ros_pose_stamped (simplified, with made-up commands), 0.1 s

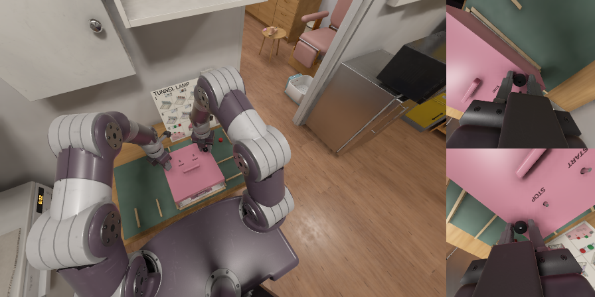R 442 -158 138, 0 -1 -100, 57 82 -1, 33. L 442 45 137, -1 -1 -100, 87 49 -1, 33. Base. Camera 6 -32 830, 48 -25 -84, -45 -89 0
right_pose: {position: {x: 0.4417, y: -0.1576, z: 0.1379}, orientation: {x: 0.301, y: 0.954, z: -0.007, w: 0.002}}
right_gripper: {position: 0.0330}
left_pose: {position: {x: 0.4417, y: 0.0450, z: 0.1372}, orientation: {x: 0.503, y: 0.864, z: -0.006, w: 0.000}}
left_gripper: {position: 0.0326}
base: {forward: 0.0000, left: 0.0000, turn_left: 0.000}

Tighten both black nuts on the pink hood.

right_pose: {position: {x: 0.4417, y: -0.1575, z: 0.1378}, orientation: {x: 0.087, y: 0.996, z: -0.005, w: -0.001}}
right_gripper: {position: 0.0230}
left_pose: {position: {x: 0.4403, y: 0.0446, z: 0.1372}, orientation: {x: 0.304, y: 0.953, z: -0.006, w: 0.001}}
left_gripper: {position: 0.0226}
base: {forward: 0.0002, left: 0.0000, turn_left: 0.000}
